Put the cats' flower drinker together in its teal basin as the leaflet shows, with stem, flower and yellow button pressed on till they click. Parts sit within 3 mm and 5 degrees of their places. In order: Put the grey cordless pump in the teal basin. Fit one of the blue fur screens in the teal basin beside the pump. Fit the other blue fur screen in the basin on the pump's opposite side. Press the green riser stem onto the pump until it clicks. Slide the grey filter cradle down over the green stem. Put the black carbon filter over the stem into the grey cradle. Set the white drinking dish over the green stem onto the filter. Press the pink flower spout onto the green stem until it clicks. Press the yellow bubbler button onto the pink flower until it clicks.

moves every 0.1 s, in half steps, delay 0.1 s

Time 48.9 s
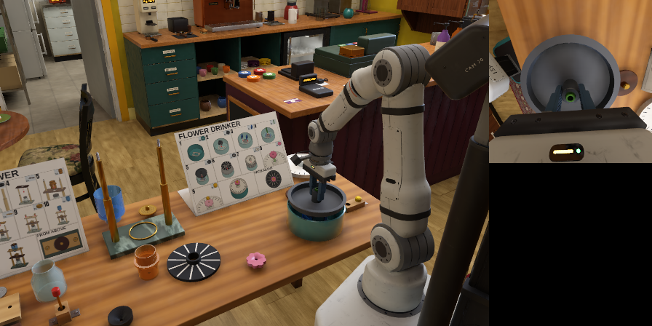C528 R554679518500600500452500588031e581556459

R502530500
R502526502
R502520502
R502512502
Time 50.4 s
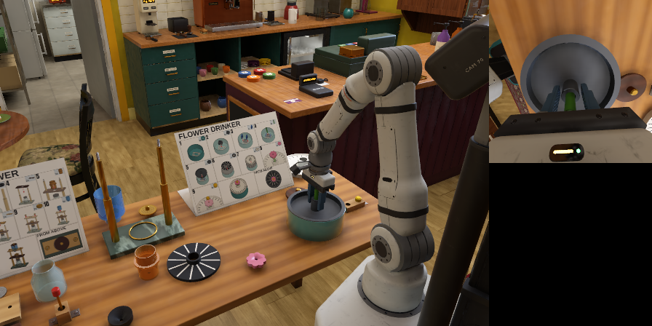C528 R554685518500600500453500588043e579557463

R492448498500500500518
R479426491
R455428480500498500515
R428454463
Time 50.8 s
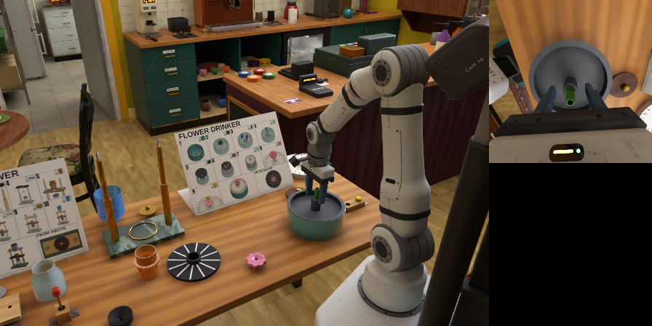C528 R551673517500600500453500588066e582555453

R407488456
R400510453
R399522450
R397526450
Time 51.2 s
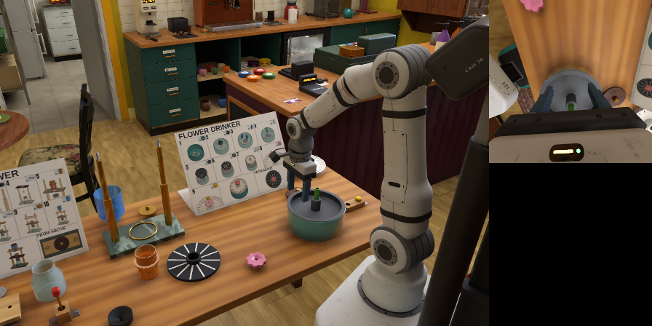C528 R532670508501600500452500588067e577555452

R397526450
R399526450
R399526450
R399526450
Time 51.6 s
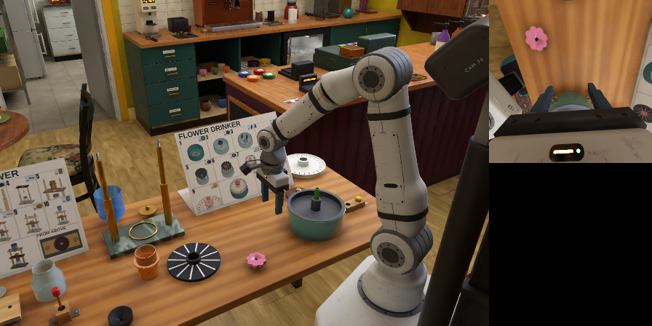C528 R511675497501600500452500588067e566558454

R397526450
R397526450500498502500
R399526450
R399526450
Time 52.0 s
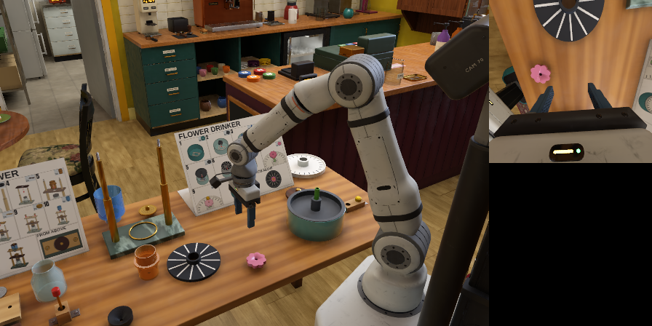C528 R490680487501600501451500587067e553562455

R399526450
R396526452
R402528453
R411536457
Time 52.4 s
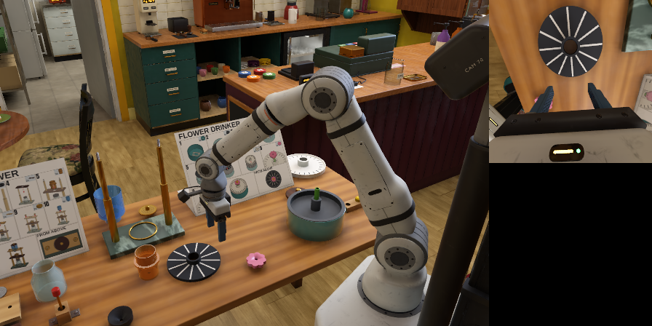C528 R469684477501600501451500587067e538569454

R433542468
R463544483
R487534495
R500520500
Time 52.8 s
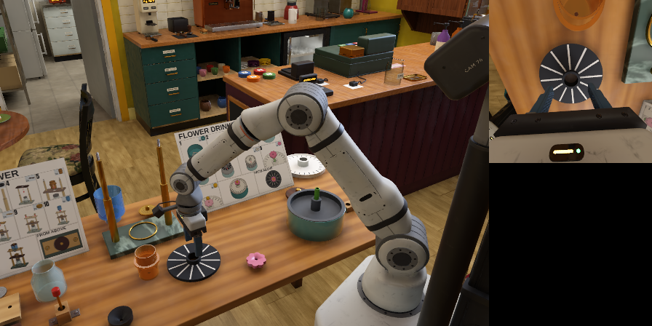C528 R457692472500600500451500587067e529576453

hold
hold
hold
hold
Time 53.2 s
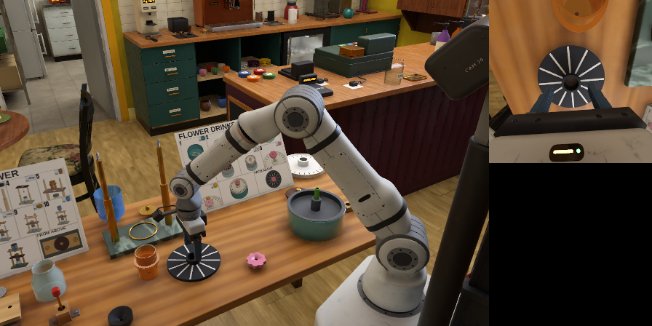C528 R457693472500600500451500587067e529576453

R502518502
R499534504
R500542502
R500536502500500500460
R502524500500500500460
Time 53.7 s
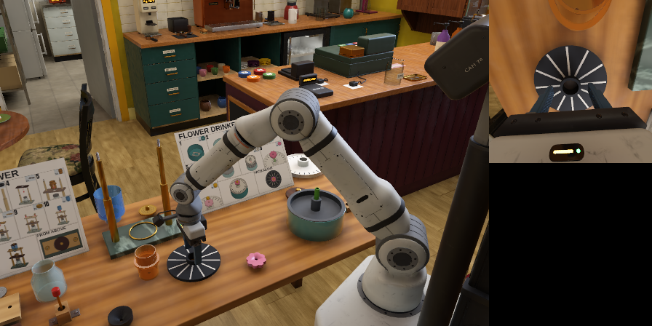C528 R457699472500600500451500587067e526579454

R502514502500500500460
R502506502500500502460
R502502500500500502460
R502502500500500500490
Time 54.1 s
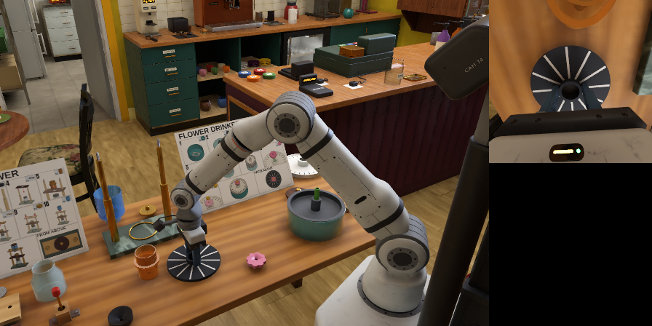C528 R457702472500600500451500587043e525580455

R502502500500500500490
R502502502500500500490
hold
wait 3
R502482500
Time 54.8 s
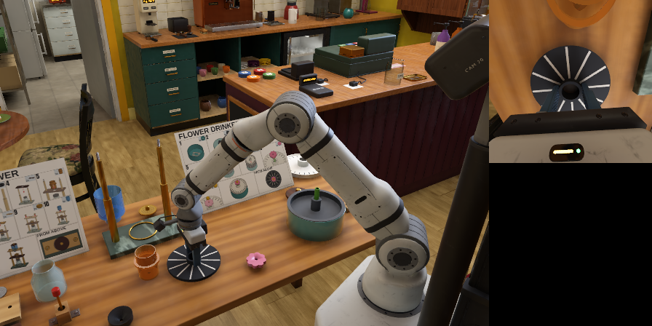C528 R457702472500600500451500587043e525580455

R506460501
R515432507
R531418515
R553418528
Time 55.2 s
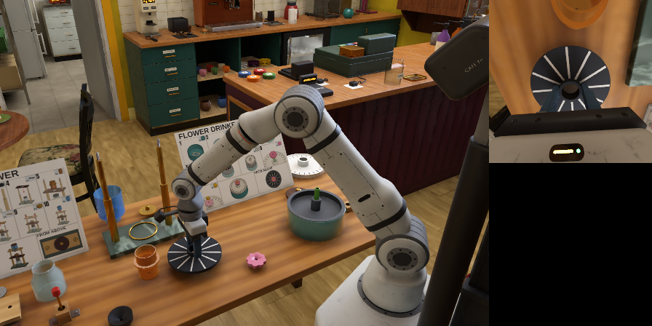C528 R460690473500600500451500587043e532574453

R576430538
R590448545
R598462547
R601470550
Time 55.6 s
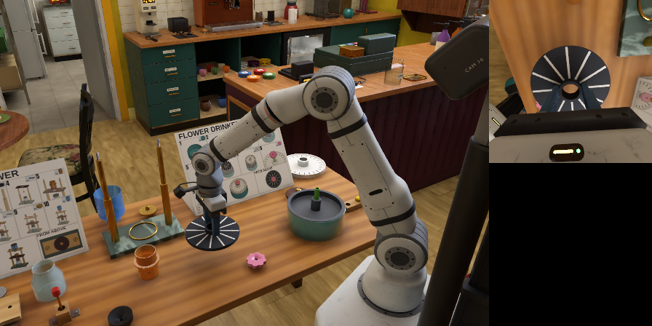C528 R477678481499600500451500587043e548564453

R601472550
R601472552
R601472552
R601470552500502498500
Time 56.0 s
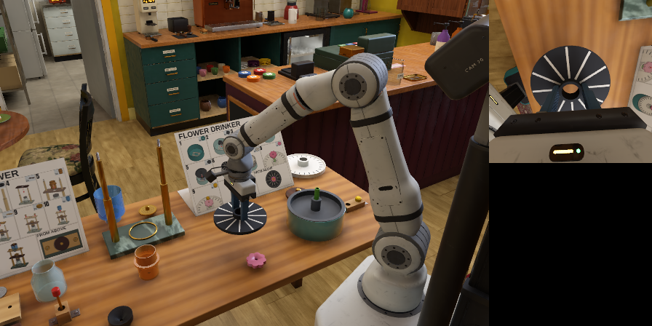C528 R497671491499600500451500587043e563558453

R601470550
R601470550
R601472552
R601472552
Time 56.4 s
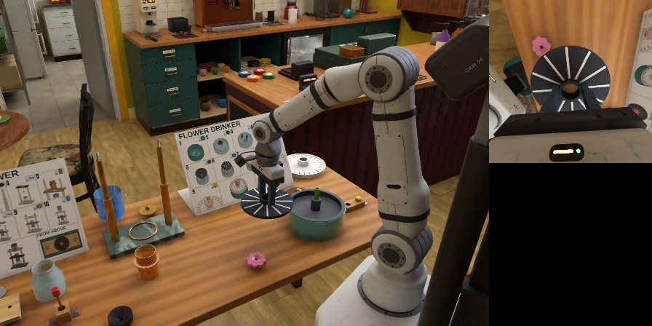C528 R517665500499600500452500588043e576555449

R601472552
R603472552
R603474552
R601488552
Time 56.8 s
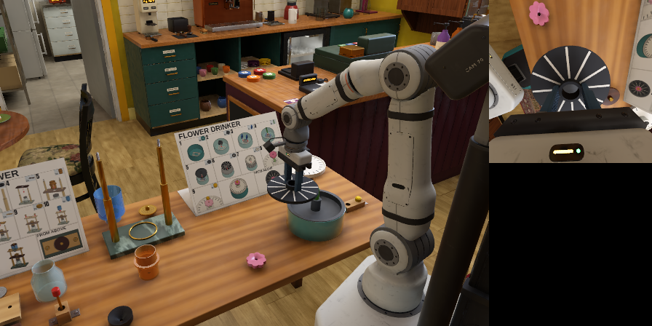C528 R538659510499600500452499588043e584553445

R596510548
R573546539
R547572527
R523572516
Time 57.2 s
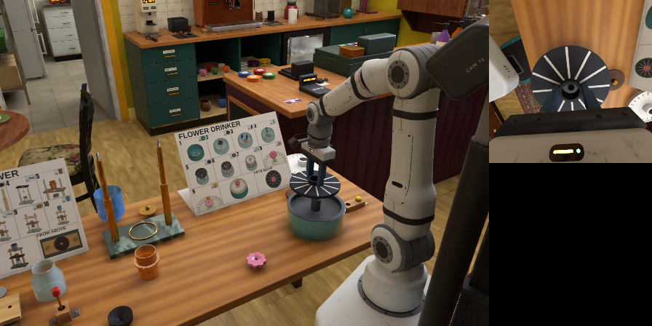C528 R553666517500600500452500588043e584554450

R509554506
R504528501
hold
R502502502
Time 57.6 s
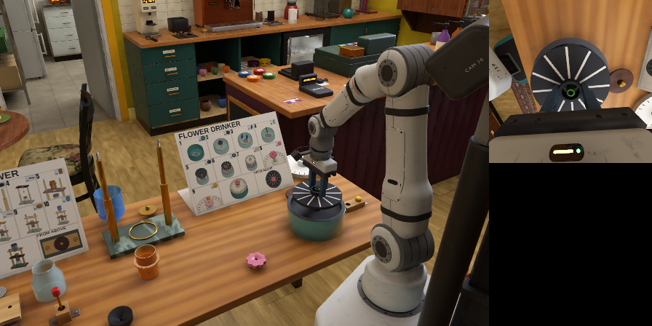C528 R554673518500600500452500588043e583555454

hold
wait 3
R502508502
R502512502
R502514502
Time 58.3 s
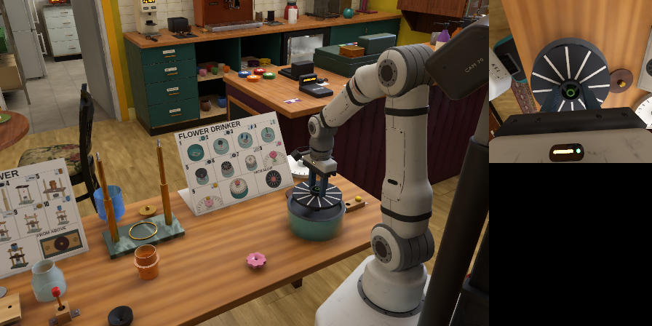C528 R554673518500600500452500588043e583555455

R502512502
R502516502
R502520502
R502530500
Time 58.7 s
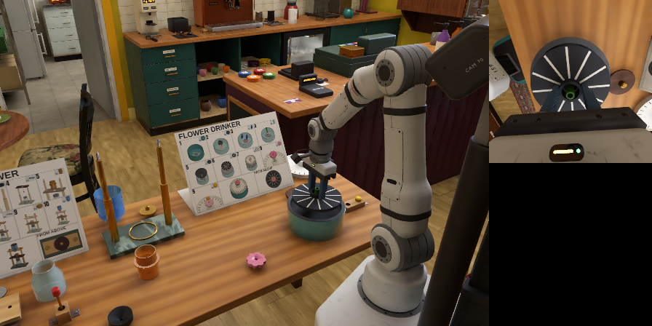C528 R554676518500600500452500588043e582555457

R502536500
R500538500
R500534502
R502528502
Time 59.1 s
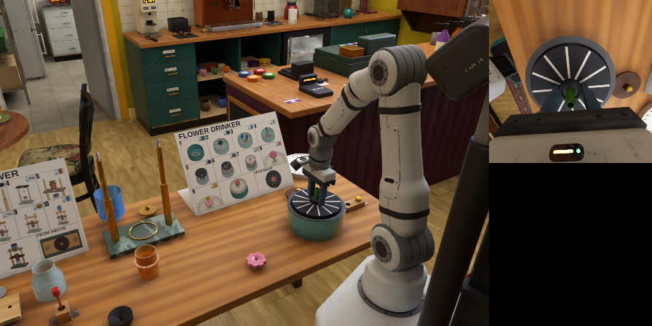C528 R553683518500600500452500588043e580557462

R502520502
R502512502
hold
R502504500
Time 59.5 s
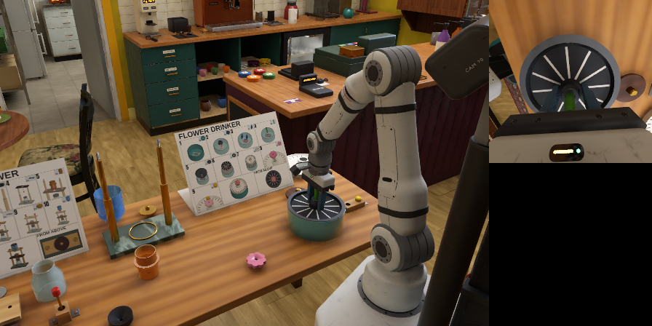C528 R553686518500600500452500588043e579558464

hold
R502504500500500500510
R502504500500502500509
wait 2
R502500502
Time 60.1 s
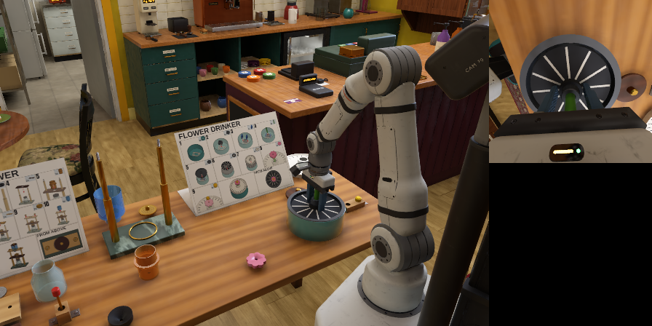C528 R554686518500600500452500588052e579558463

R502482502
R501460504500500500509
R502430509
R504410519500500500516
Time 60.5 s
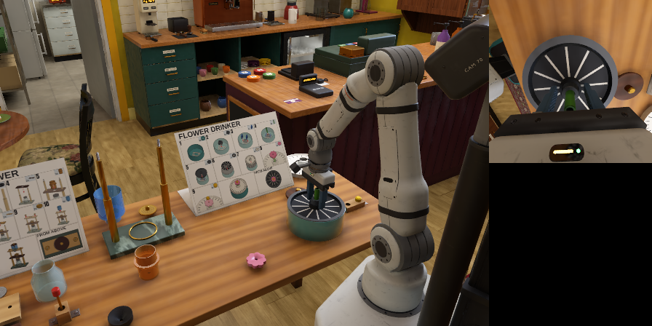C528 R554680518500600501452500588052e581556458

R503404542
R504414564498500500508
R502442591
R504470610
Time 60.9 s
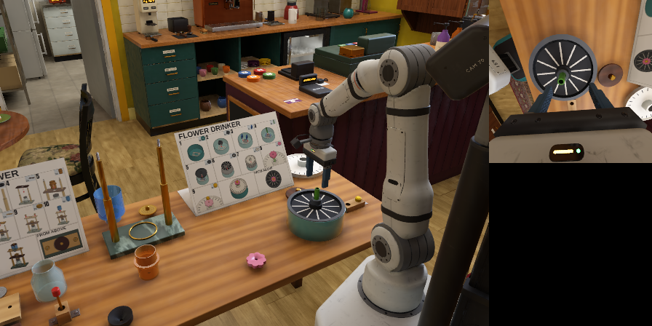C528 R554661528500600500452500588071e583555457

R504500618
R504518620
R502528617
R502532617502502500500
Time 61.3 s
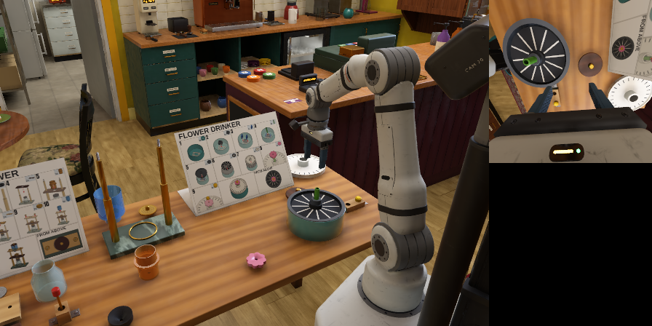C528 R555661551500600499453501588071e579562476

R502532617
R504532618
R504532618
R504534618
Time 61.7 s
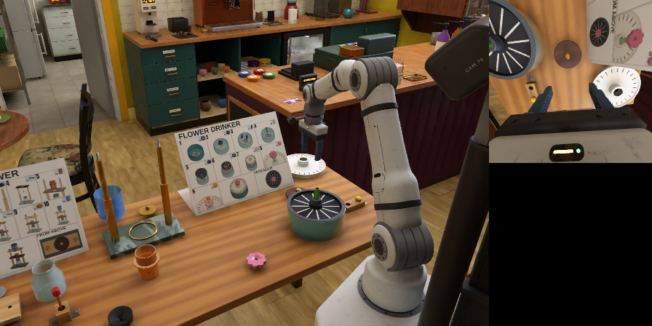C528 R555666574500600500453500588071e577574496

R502534617
R502534617
R502534615
R503538613500502500500
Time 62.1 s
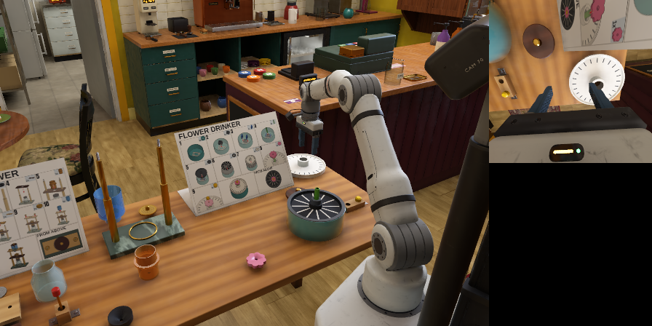C528 R556672597500600500453500588071e576593514

R503556597
R502572574
R500568545
R499552522
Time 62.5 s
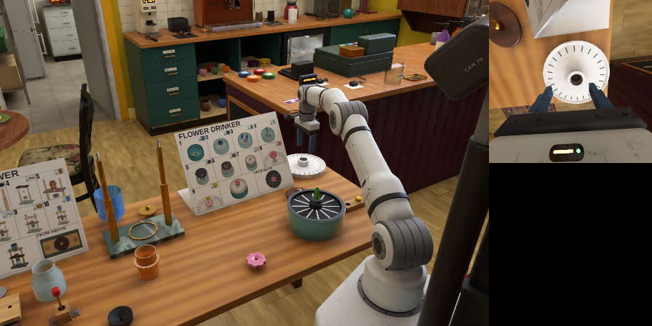C528 R556683615500600499454501589071e575617527

R500528508
R501512504
hold
hold
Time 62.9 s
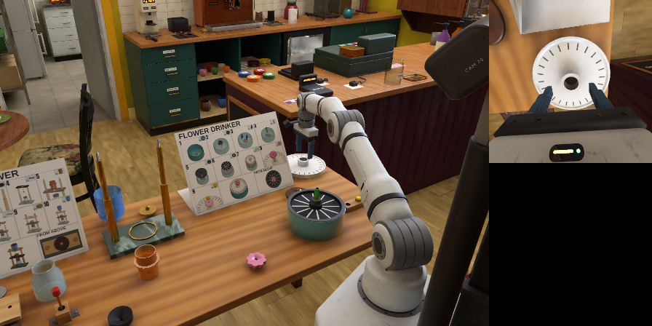C528 R556688616500600500454500589071e575618528

hold
R499522504
R497542505
R497554505
R499546504500500502460
R502532502500500502460
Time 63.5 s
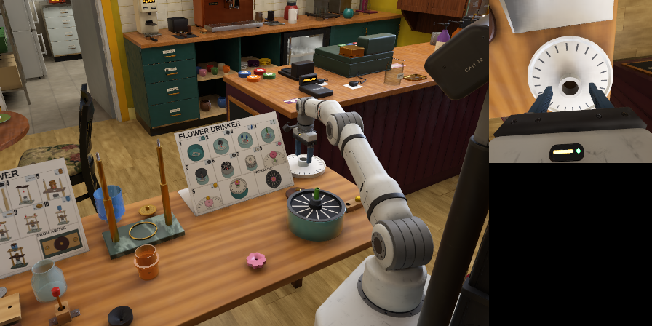C528 R556696616500600500454500589071e574622529

R501516504500500500460
R501506504500500500460
R499502504500500500460
R501502504500500500490
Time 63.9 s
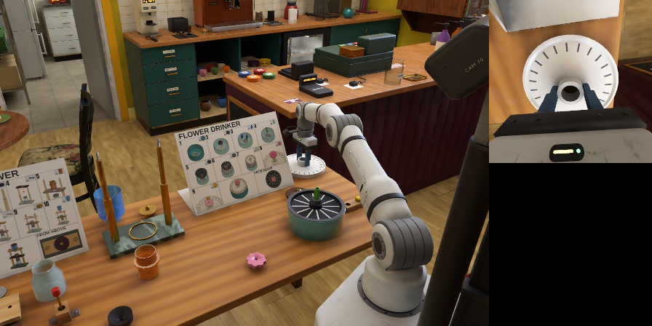C528 R556699616500600500454500589047e574622529

R501502504500500500490
R502504502500500500490
hold
hold
hold
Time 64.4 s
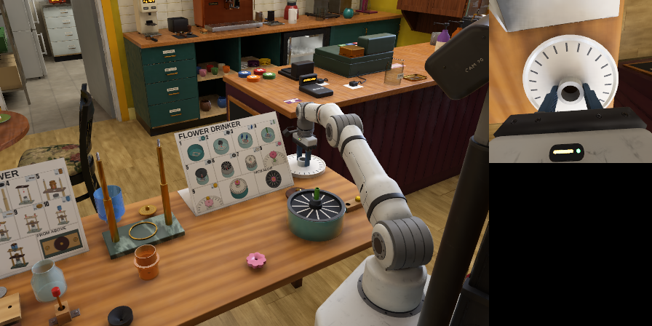C528 R556699616500600500454500589047e574622529

hold
R502484502
R507464497
R527446480
R549444458
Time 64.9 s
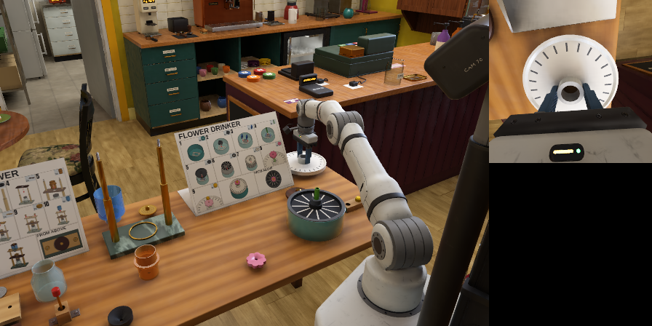C528 R557693614500600500454500589047e575616527

R556446435
R550450417
R532452407
R516450401
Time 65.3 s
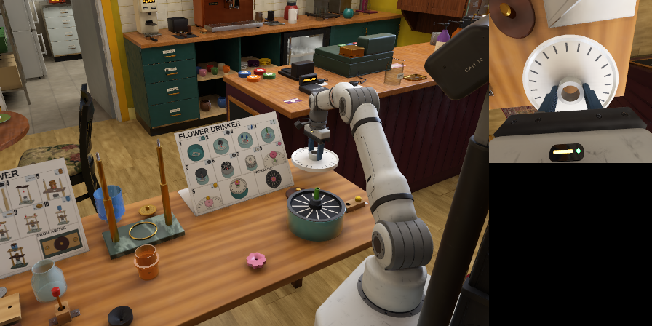C528 R567682598500600501454499589047e581592514

R500450400
R493448398
R488448399
R486448398498498500500
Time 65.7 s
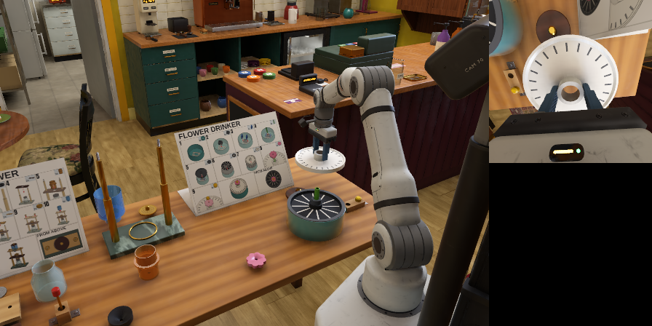C528 R566671577500600501454500589047e581574496

R484450400
R482450399
R481450401
R479448401
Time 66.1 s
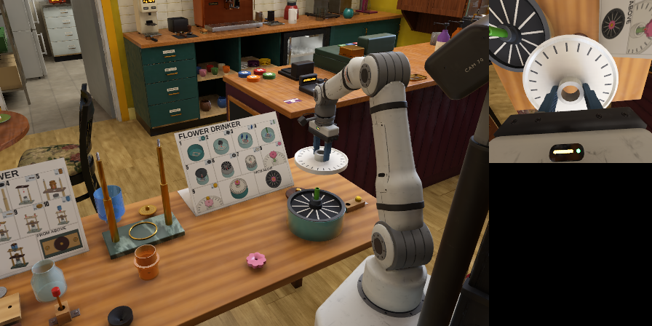C528 R562660557500600500453500588047e582562477

R479450401
R478454399
R476466396500498502500
R476486396
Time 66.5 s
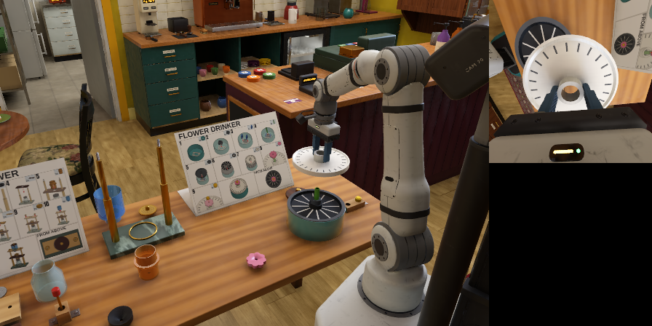C528 R558651536500600501453499588047e584555456

R481524405
R484562425
R488588452
R493594476498500500500
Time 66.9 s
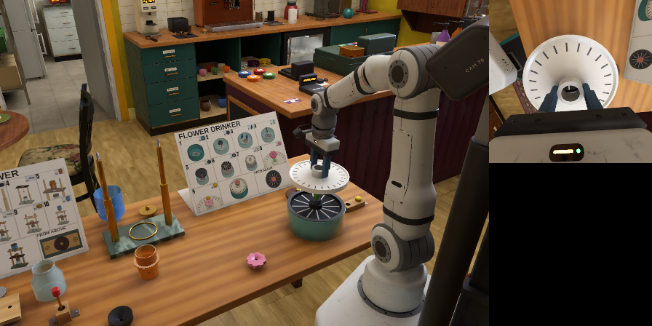C528 R554661519500600501453499588047e585554448

R498578491
R500554500
R502526502
hold
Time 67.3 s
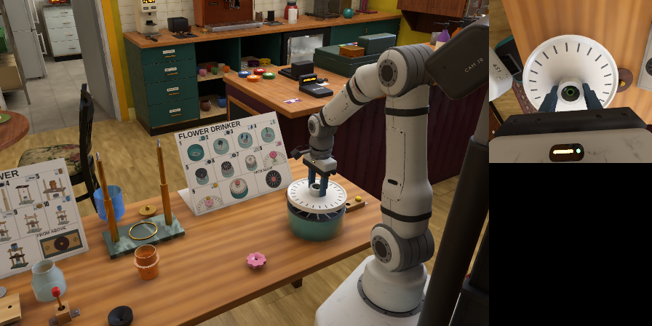C528 R554673518500600500452500588047e583555454

R502502502
hold
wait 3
R504506501
R504512501
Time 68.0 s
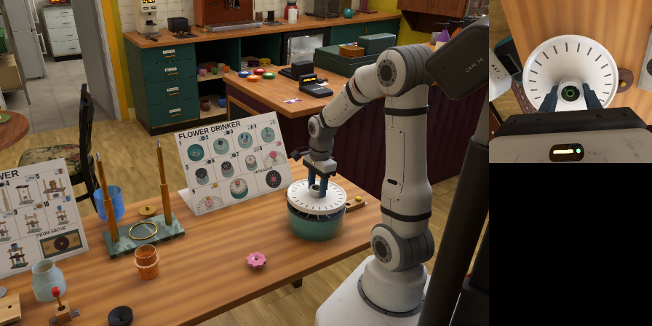C528 R554673518500600500452500588047e583555455

R502514502
R502514502
R502516502
R502520500
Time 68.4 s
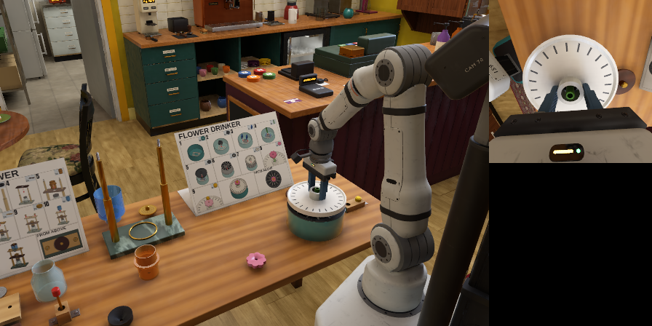C528 R554676518500600500452500588047e582555456

R502522502
R502520500
R502514500
hold
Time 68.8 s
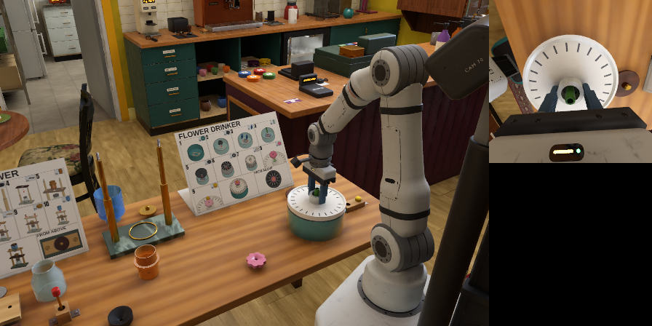C528 R554679518500600500453500588047e581556459

hold
R502504502500500500510
R502504502500500500509
hold
hold
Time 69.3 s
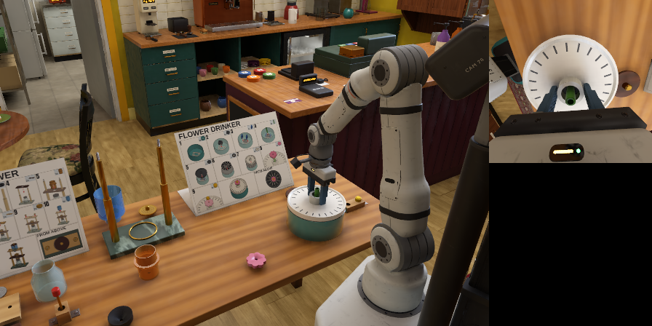C528 R554679518500600500452500588056e581556459

R502498502
R502482502
R498464500500500500513
R479446491500498500500
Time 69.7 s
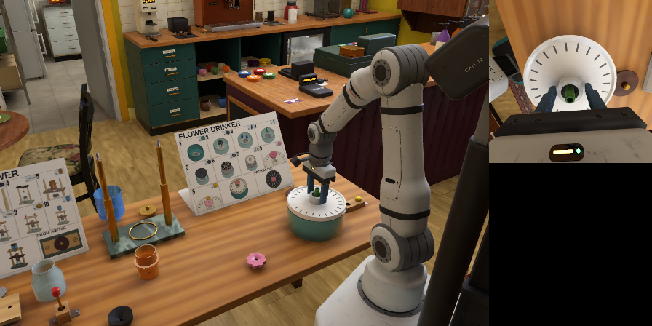C528 R554676518500600500452500588056e582555456

R455444482500498500515
R427474469500496500500
R411512457500494502500
R405534448500494502500
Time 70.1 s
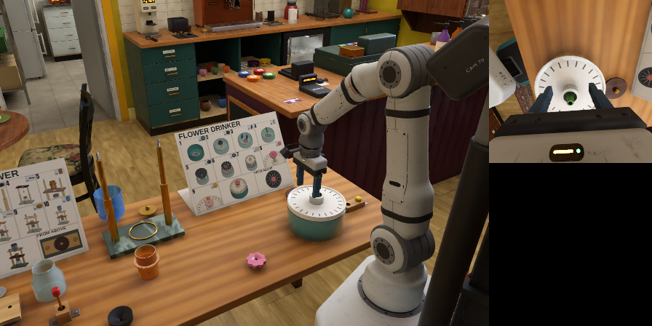C528 R540670512500600501450500587071e581555451

R409538440498494502503
R415538431
R420538426500496502500
R426538420500494502500
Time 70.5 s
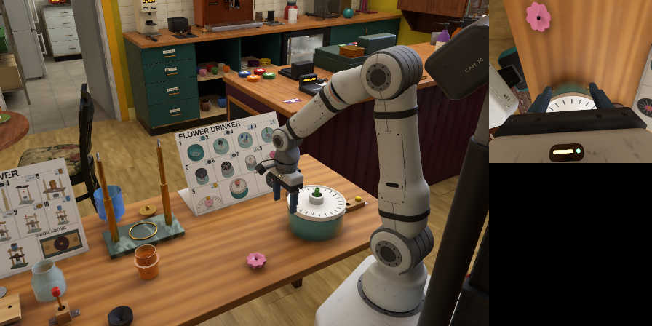C528 R523677499501600500447500585074e573556452

R429538416500494502504
R436538412498494502500
R443538407498494502500
R454542412498494502500
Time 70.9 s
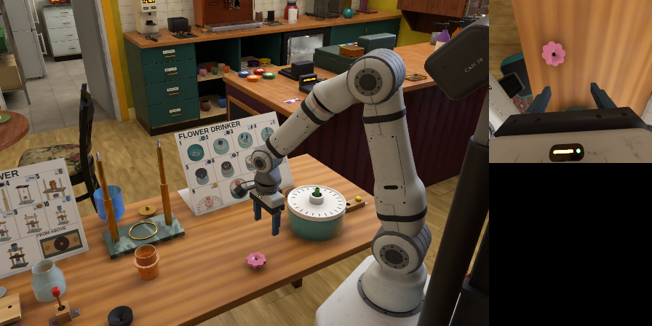C528 R509684481500600500443500582078e565557450

R464548424
R478550452500498502500
R491544475
R499528494
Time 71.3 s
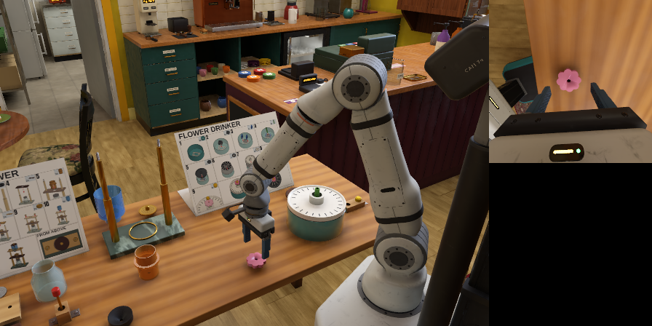C528 R504693470500600501442500581078e557560450

hold
hold
hold
hold
R502520500
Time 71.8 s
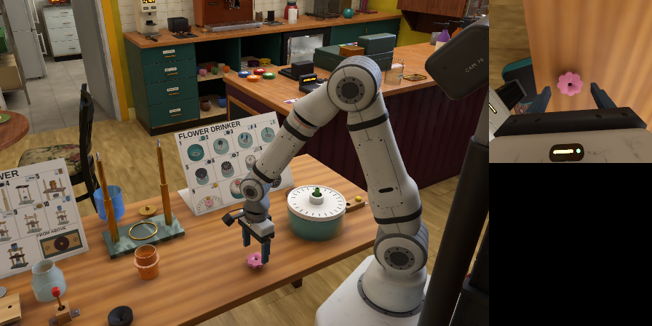C528 R504694470500600500442500581078e556560450

R504538501
R504546501
R502540502500500500460
R502526500500500500460
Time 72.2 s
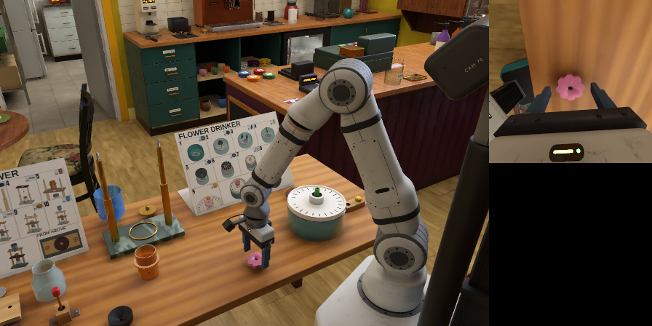C528 R504700470500600500442500581078e550563453

R502516502500500500460
R502506502500500500460
R502502502500500500460
R502502500500500500490
